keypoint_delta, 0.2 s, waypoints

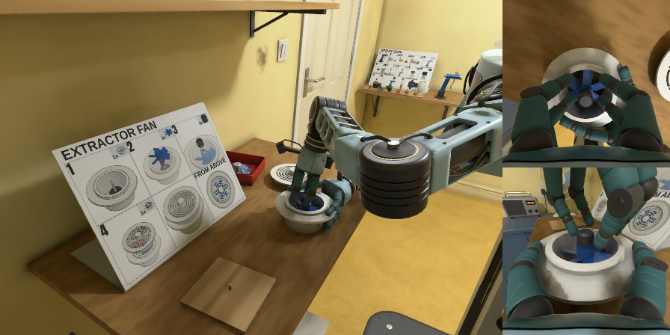R 163 477 734, -81 11 -58, -59 -1 81, 112, tips 20 -68 130, 19 71 129, -19 70 130, -19 -70 129. L 135 438 727, -18 98 3, 16 0 99, 35, tips 19 26 131, 19 -25 131, -19 -25 131, -19 25 131. Base. Camera 520, 1 45 89, 100 -2 0

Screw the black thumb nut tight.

R499503501502503499501504498t498500500i500500500m500501500r500500500 L498501505467500433565500481t500499500i500500500m500500500r500500500 B500500500
